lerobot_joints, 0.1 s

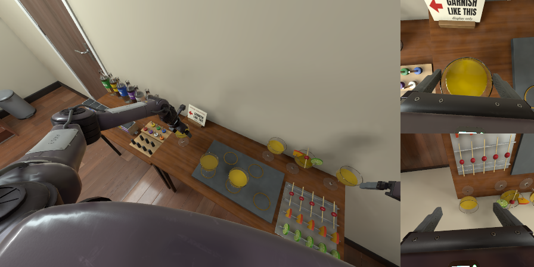R joints 85 104 -99 101 -56 -7 104, 390 -579 282, 33 -11 -94, 32 95 0, 110. L joints 62 40 -88 66 -46 -11 82, 607 239 118, 30 -15 -94, -44 -90 0, 110. Torso joints 937. Base. Camera 126 15 818, 56 14 -81, 23 -97 0
{"right_j1.pos": 85.0, "right_j2.pos": 104.2, "right_j3.pos": -99.2, "right_j4.pos": 101.2, "right_j5.pos": -55.9, "right_j6.pos": -6.7, "right_j7.pos": 104.0, "right_grip.pos": 100, "left_j1.pos": 61.6, "left_j2.pos": 39.7, "left_j3.pos": -87.8, "left_j4.pos": 65.5, "left_j5.pos": -45.9, "left_j6.pos": -10.9, "left_j7.pos": 82.1, "left_grip.pos": 100, "t1.pos": 937.1, "forward.pos": 0.0, "left.pos": 0.0, "turn_left.pos": 0.0}

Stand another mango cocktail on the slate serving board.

{"right_j1.pos": 85.0, "right_j2.pos": 104.2, "right_j3.pos": -99.2, "right_j4.pos": 101.2, "right_j5.pos": -55.9, "right_j6.pos": -6.7, "right_j7.pos": 104.0, "right_grip.pos": 100, "left_j1.pos": 61.7, "left_j2.pos": 39.6, "left_j3.pos": -87.8, "left_j4.pos": 65.4, "left_j5.pos": -46.0, "left_j6.pos": -10.9, "left_j7.pos": 82.1, "left_grip.pos": 81, "t1.pos": 937.1, "forward.pos": 0.1, "left.pos": 0.2, "turn_left.pos": 0.0}
